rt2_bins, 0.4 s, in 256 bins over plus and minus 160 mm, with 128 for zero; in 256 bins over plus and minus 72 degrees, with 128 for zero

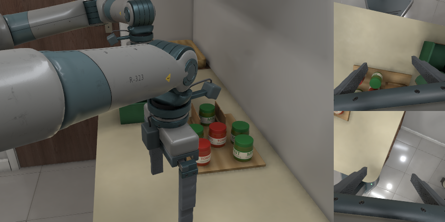R 372 -497 1021, 2 7 -100, -10 -99 -7, 128. L 518 -67 1005, 0 0 -100, 0 100 0, 128. Base. Camera 144 -929 1455, 41 78 -47, 88 -47 -2

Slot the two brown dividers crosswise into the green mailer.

0 138 131 114 140 126 112 0 128 128 128 128 128 128 0 128 128 128
